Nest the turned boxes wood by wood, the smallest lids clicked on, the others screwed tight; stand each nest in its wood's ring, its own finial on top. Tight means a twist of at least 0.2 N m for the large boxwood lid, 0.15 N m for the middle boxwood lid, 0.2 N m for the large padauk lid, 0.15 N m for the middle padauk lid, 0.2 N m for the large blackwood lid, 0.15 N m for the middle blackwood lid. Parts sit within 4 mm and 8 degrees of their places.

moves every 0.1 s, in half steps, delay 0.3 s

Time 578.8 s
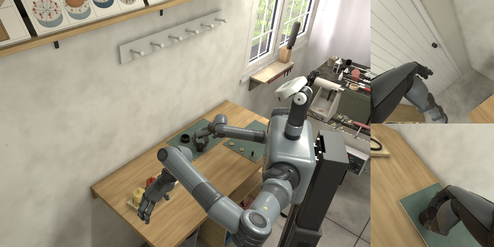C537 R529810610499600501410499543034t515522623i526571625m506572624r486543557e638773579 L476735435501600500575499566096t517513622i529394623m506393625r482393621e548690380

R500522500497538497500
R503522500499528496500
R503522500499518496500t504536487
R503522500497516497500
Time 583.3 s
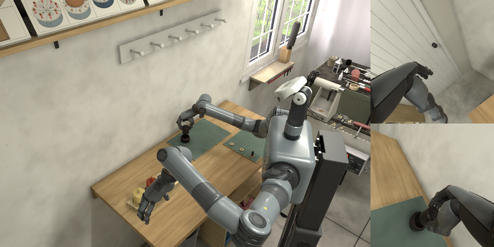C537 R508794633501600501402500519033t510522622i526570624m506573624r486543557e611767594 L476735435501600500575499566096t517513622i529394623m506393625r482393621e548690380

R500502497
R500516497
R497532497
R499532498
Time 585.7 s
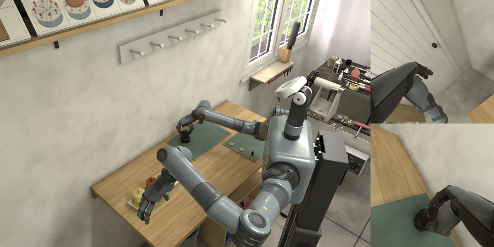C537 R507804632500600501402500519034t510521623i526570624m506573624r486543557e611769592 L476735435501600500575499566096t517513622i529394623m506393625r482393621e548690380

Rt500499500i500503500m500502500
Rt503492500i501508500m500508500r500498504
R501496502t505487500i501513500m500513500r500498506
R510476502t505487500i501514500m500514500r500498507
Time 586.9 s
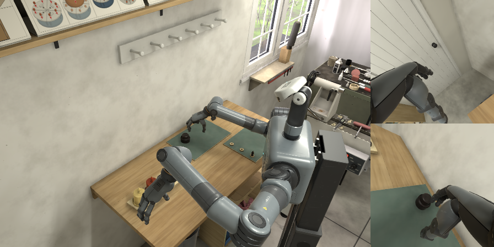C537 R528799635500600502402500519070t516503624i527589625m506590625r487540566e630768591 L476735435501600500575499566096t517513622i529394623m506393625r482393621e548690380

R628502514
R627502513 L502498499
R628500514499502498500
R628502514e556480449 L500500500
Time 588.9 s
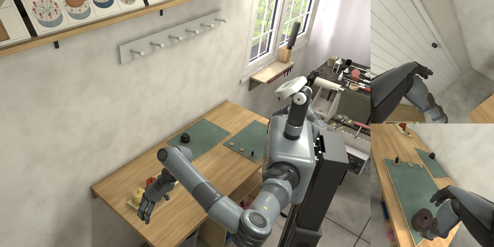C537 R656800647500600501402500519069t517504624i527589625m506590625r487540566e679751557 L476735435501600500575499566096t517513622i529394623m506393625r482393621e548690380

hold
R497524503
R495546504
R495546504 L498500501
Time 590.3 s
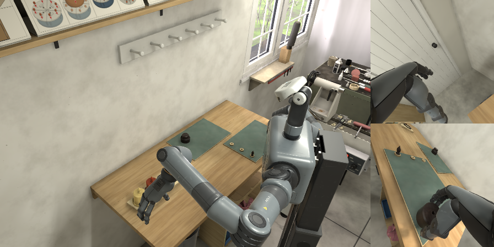C537 R655811648501600501402501519069t517504624i527589625m506590625r487540566e677754558 L476735435501600500575499566096t517513622i529394623m506393625r482393621e548690380

Rt500504500i500495500m500495500
Rt500504500i500495500m500495500
Rt500499500i500499500m500495500
Rt501513499i500494500m500494499r500500499
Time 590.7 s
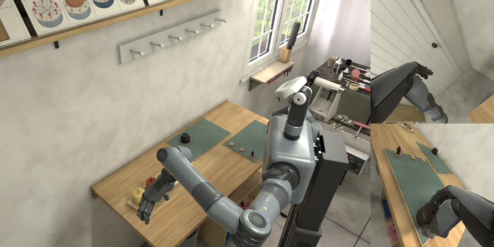C537 R655811648501600501402501519057t517510624i527583625m506583625r487540566e677754558 L476735435501600500575499566096t517513622i529394623m506393625r482393621e548690380

Rt502528496i499487499m500489497r500500497
Rt503540490i499482497m500483495
Rr500500497
Rt503539489i498479496m500480494r500500497
Rt504538490r500500497
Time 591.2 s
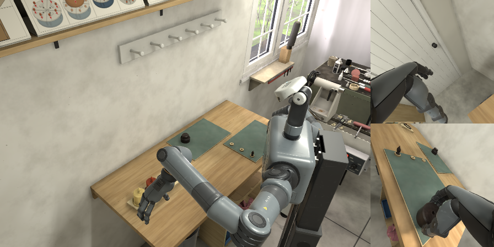C537 R655811648501600501402501519052t517512624i527581625m506580625r487540565e677754558 L476735435501600500575499566096t517513622i529394623m506393625r482393621e548690380

Rr500500497
R502494499
R503470500r500501497
R496444501500498500500
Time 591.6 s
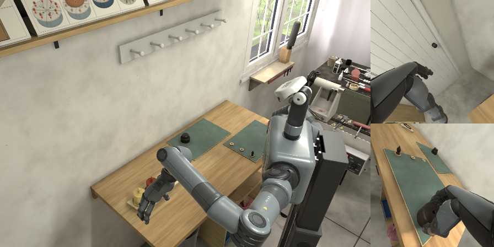C537 R655811648501600501402501519051t516513624i527581625m506580625r487540561e677754558 L476735435501600500575499566096t517513622i529394623m506393625r482393621e548690380

R466426499500490500500
R432424493500482500500r500501499e497498513
R400448491500478500500e480522519
R377480492498478501500
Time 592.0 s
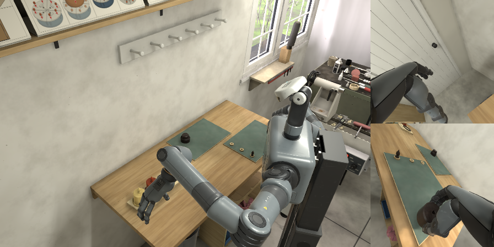C537 R654802648501600501402501517051t516513624i527580625m506580625r487541558e679751558 L476735435501600500575499566096t517513622i529394623m506393625r482393621e548690380

R369496491498478501500
R369498491500478500500
R370498490500478500500
R369498488500478500500
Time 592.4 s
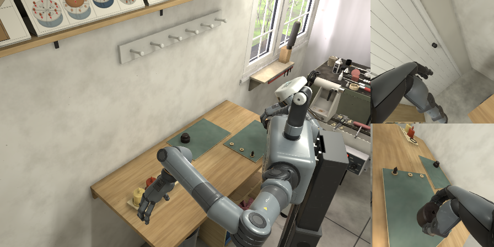C537 R631793646501600501400501501051t516513624i527580625m506580625r487542557e674756564 L476735435501600500575499566096t517513622i529394623m506393625r482393621e548690380

R369500488501478502500
R367498489500478503500
R367498489500478503500
R369500488501478502500
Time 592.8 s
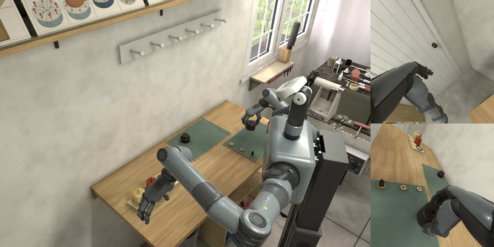C537 R606793643501600501401502486051t516513624i527580625m506580625r487542557e669758572 L476735435501600500575499566096t517513622i529394623m506393625r482393621e548690380

R369500488500478500500
R369498488500478500500
R369498488501478502500t506539489r500501499
R369498488501478502500
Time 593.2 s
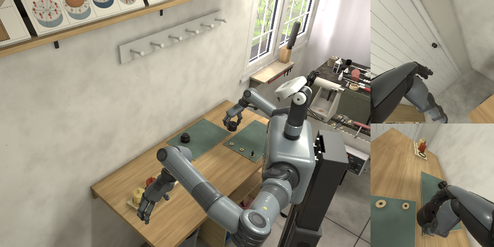C537 R573794640501600501405501468051t516513624i527580625m506580625r487542557e652760589 L476735435501600500575499566096t517513622i529394623m506393625r482393621e548690380

R368498487500478503500
R368498487500478503500
R368498487501478502500
R372498486501478502500
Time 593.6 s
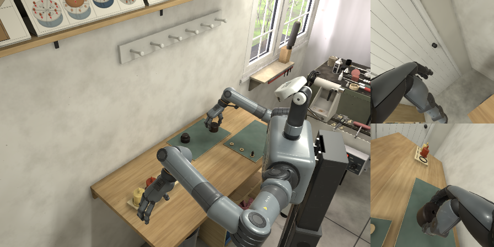C537 R544793637501600501412502452051t518513624i527581625m506580624r486543556e630758601 L476735435501600500575499566096t517513622i529394623m506393625r482393621e548690380

R396498487500482503500
R426496491500488503500
R459498494501494502500t503538489m500481495
R485498497
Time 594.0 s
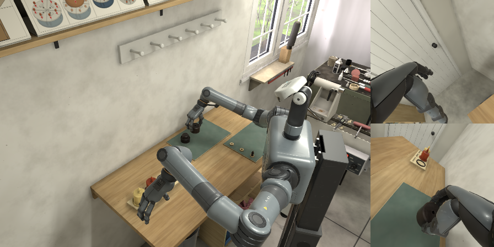C537 R519793635501600501420502440051t518513624i527581625m506580624r486543556e609755605 L476735435501600500575499566096t517513622i529394623m506393625r482393621e548690380

hold
hold
hold
hold
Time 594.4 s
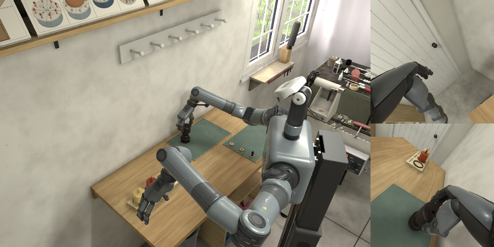C537 R508793634501600501424501436051t517513624i527581625m506580624r486543556e598752604 L476735435501600500575499566096t517513622i529394623m506393625r482393621e548690380

hold
hold
R500516497
R501534494501500502500
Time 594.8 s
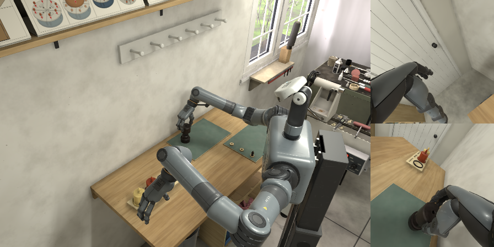C537 R508793634501600501423501436051t517513623i527581625m506580624r486543556e598752604 L476735435501600500575499566096t517513622i529394623m506393625r482393621e548690380

R500538497
R500532500
R500524500
R500518500
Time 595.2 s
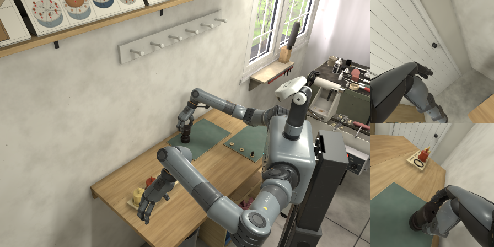C537 R508796633500600501423501436051t517513623i527581625m506580624r486543556e598754603 L476735435501600500575499566096t517513622i529394623m506393625r482393621e548690380

R502514499
R499510498
R500510500
R500510500
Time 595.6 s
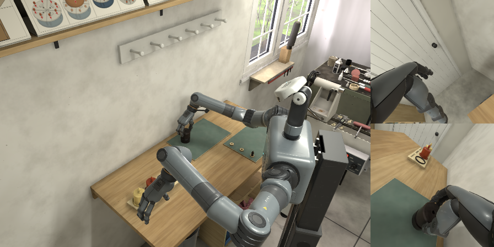C537 R508803633500600502423501436051t517513623i527581625m506580624r486543556e598755602 L476735435501600500575499566096t517513622i529394623m506393625r482393621e548690380

hold
hold
R502508499499548498500
R502510499499598498500e576556469
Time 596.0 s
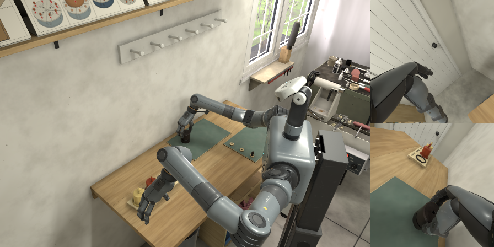C537 R508804633500600502423501436051t517513623i527580625m506580624r486543556e598756602 L476735435501600500575499566096t517513622i529394623m506393625r482393621e548690380

R503510497500614500500e572564452
R502510499500616500500e546560442
R500510497500616500500e515558433
R499510496500618500500
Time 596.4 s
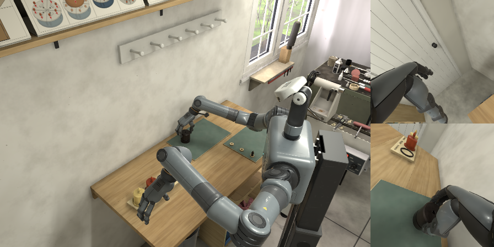C537 R508804633500600501406501466051t517513623i527580625m506580624r486543556e606761599 L476735435501600500575499566096t517513622i529394623m506393625r482393621e548690380

R499510498500618500500
R499510498499616498500
R499510498499616498500
R497510497500618497500
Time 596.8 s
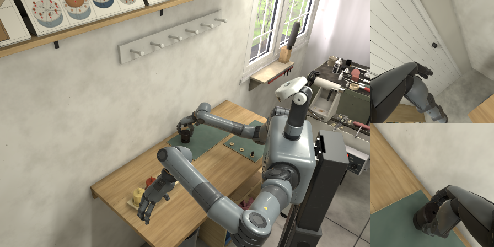C537 R508805633500600501414499551051t516513623i527580625m506580624r486543556e610773585 L476735435501600500575499566096t517513622i529394623m506393625r482393621e548690380

R496510498500618497500
R497508500499610498500e398464480
R497500497499568498500 L498500501
R497492497499516498500
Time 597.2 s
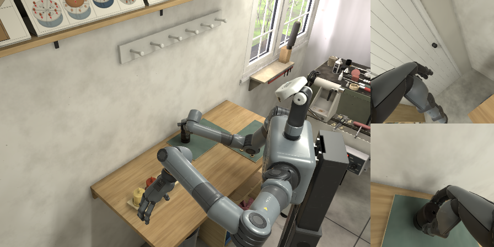C537 R508805633499600501485499599051t516513623i527580625m506580624r486543556e593777573 L476735435501600500575499566096t517513622i529394623m506393625r482393621e548690380

R500492500499456498500
R506494501500408500500 L503498500
R507496499500388500500e604528529
R504496499501384502500
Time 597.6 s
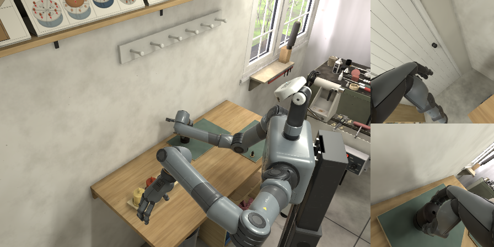C537 R507804633500600501529499596051t516513623i527580625m506580624r486543556e582773570 L476735435501600500575499566096t517513622i529394623m506393625r482393621e548690380

R501498502501382502500
R501498502500382500500
R501496502498384501500
R501496502498384501500
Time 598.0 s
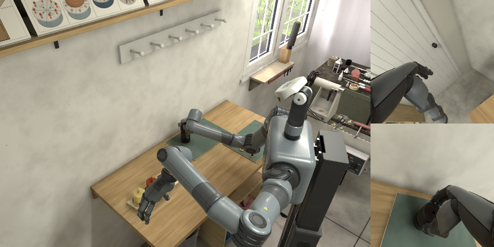C537 R508804632501600501458499591051t516513623i527580625m506580624r486543556e599777576 L476735435501600500575499566096t517513622i529394623m506393625r482393621e548690380

R501496502500384503500
R501494502498384501500
R500494503498384501500
R498496504497392503500
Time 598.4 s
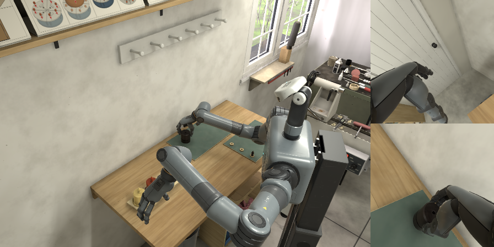C537 R508804632502600502403501525051t516513623i527580625m506580624r486543556e610771590 L476735435501600500575499566096t517513622i529394623m506393625r482393621e548690380

R497502503497432503500
R500508500498484501500
R503510497499546498500
R505510496499594498500e572554467
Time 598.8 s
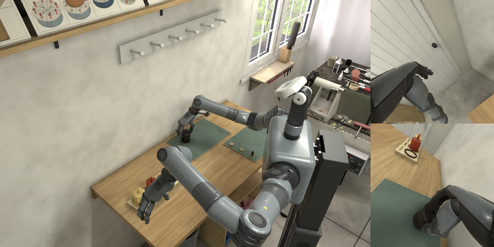C537 R508804633500600502417501444051t516513623i527580625m506580624r486543556e601757602 L476735435501600500575499566096t517513622i529394623m506393625r482393621e548690380

R505510496499614498500e572564452
R500510497500618500500e547562441
R499510498500616500500e515558433
R499510498500616500500
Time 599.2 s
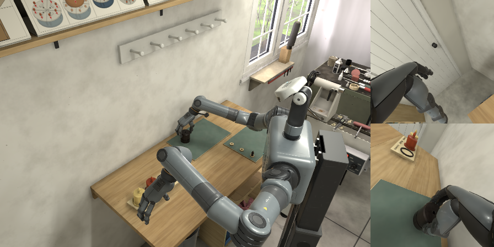C537 R508805633500600501406501466051t516513623i527580625m506580624r486543556e606761599 L476735435501600500575499566096t517513622i529394623m506393625r482393621e548690380

R499510498499618498500t506539490
R497508497499618498500
R496510498500618497500
R497510500500618497500
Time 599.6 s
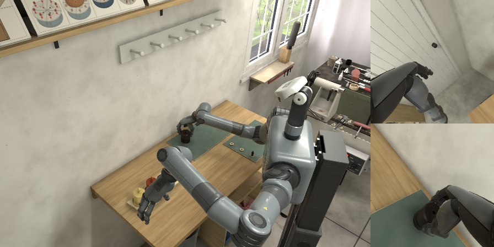C537 R508805633500600501420499560051t516513623i527580625m506580624r486543556e607775582 L476735435501600500575499566096t517513622i529394623m506393625r482393621e548690380

R496510498500618500500
R496508498500610500500 L498502501
R496500498500568497500
R497492500500516497500
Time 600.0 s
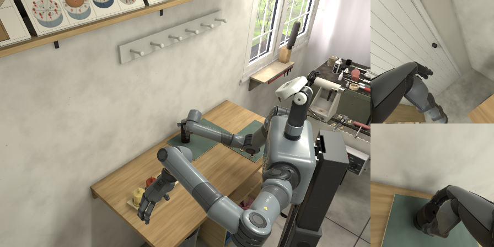C537 R508805633500600501484499599051t517513623i527580625m506580624r486543556e593776573 L476735435501600500575499566096t517513622i529394623m506393625r482393621e548690380

R503492503500456500500e544518516 L500498503
R507494502498408501500e590532525
R507496499500388500500
R503494497501384502500
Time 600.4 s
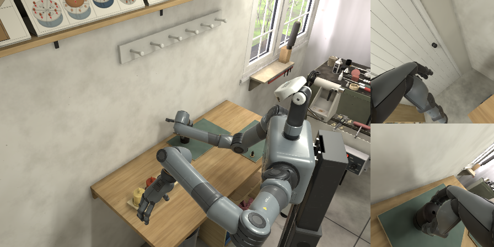C537 R507804633500600501534499594051t517513623i527580625m506580624r486543556e579772569 L476736435501600500575499566096t517513622i529394623m506393625r482393621e548690380

R502498499500384500500e589498549
R500498500498384501500
R500496503498384501500 L500500500
R503494503500384503500
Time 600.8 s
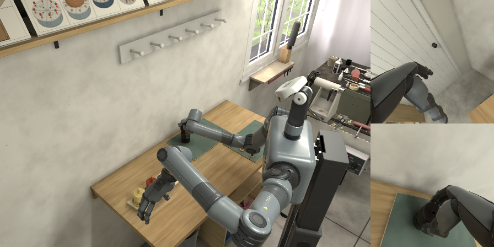C537 R508804632501600501458499591051t518513623i527580625m506580624r486543556e599777575 L476735435501600500575499566096t517513622i529394623m506393625r482393621e548690380

R503496503500384503500
R500496503497384503500
R500494503497384503500e442440550
R497494503498392501500
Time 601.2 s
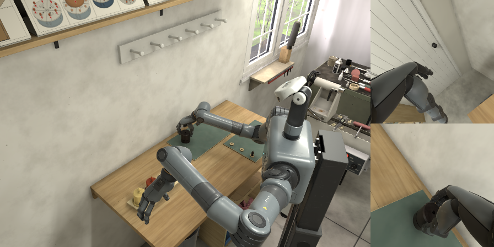C537 R508804632502600502401501514051t518513623i527580625m506580624r486543556e611767594 L476735435501600500575499566096t517513622i529394623m506393625r482393621e548690380

R496492501498434501500
R500492500498478501500
R504496499498496501500
R503496500
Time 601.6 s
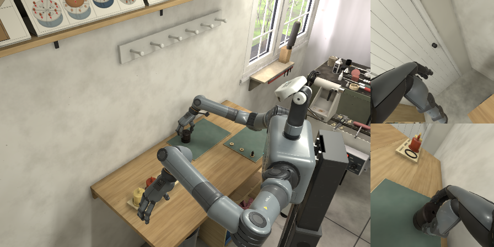C537 R508804633500600502421501439051t518513623i527580625m506580624r486543556e598756602 L476735435501600500575499566096t517513622i529394623m506393625r482393621e548690380

hold
hold
hold
R499500498
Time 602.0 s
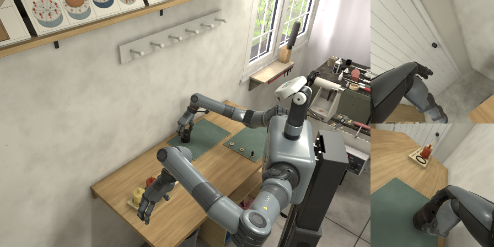C537 R508804633500600501424500435051t518513623i527580625m506580624r486543556e598755602 L476735435501600500575499566096t517513622i529394623m506393625r482393621e548690380

R500500500
hold
hold
Rt503539489
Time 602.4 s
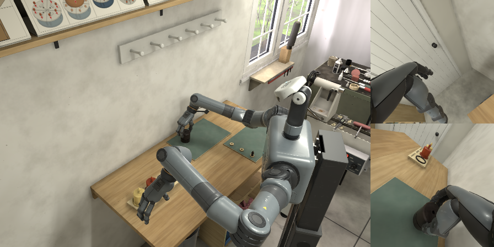C537 R508804633500600501424500435051t518513623i527580625m506580624r486543556e597755602 L476735435501600500575499566096t517513622i529394623m506393625r482393621e548690380

hold
R500502500
R502510499502500499500
R502512499502526499500
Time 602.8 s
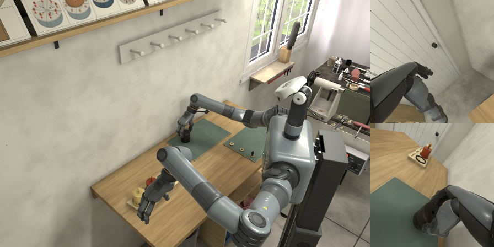C537 R508804633500600501424500435051t517513623i527580625m506580624r486543556e597755602 L476735435501600500575499566096t517513622i529394623m506393625r482393621e548690380

R503510497502574499500
R502510496500606500500
R502510496498614501500e559562449
R500510497500616500500e528562436
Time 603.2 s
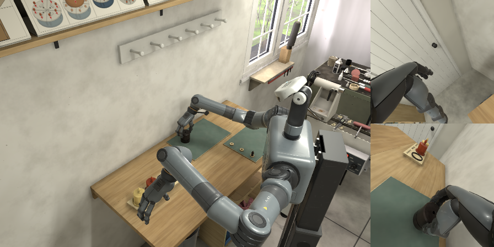C537 R508805634500600502415501448051t516513623i527580624m506580624r486543556e599757601 L476735435501600500575499566096t517513622i529394623m506393625r482393621e548690380

R500510497500618500500e499558429
R499510496500618500500
R497510497500616500500
R497510497499616498500
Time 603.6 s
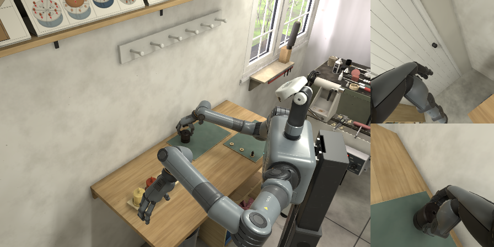C537 R508805633500600502405500531051t516513623i527580624m506580624r486543556e611769592 L476735435501600500575499566096t517513622i529394623m506393625r482393621e548690380

R499510498499618498500
R499510498500618497500
R496510498500616497500t507539489e393470474
R497504497500590497500
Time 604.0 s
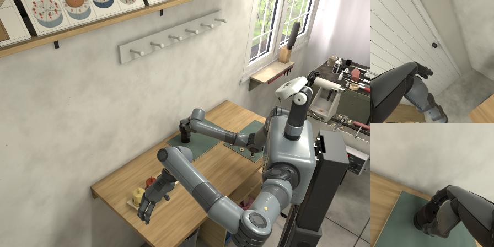C537 R508805633499600501474499597051t515513623i527580624m506580624r486543556e596777574 L476735435501600500575499566096t517513622i529394623m506393625r482393621e548690380

R497496497499544498500
R500492500499486498500
R503492500500428500500
R506496498500394500500
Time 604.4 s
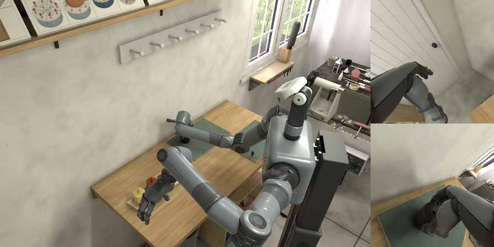C537 R507805633500600502536498593051t518513623i527580625m506580624r486543556e579771570 L476735435501600500575499566096t517513622i529394623m506393625r482393621e548690380

R506496498500384500500e603520535
R503496500500384500500t503539489
R501498502500384500500
R500500500500384500500
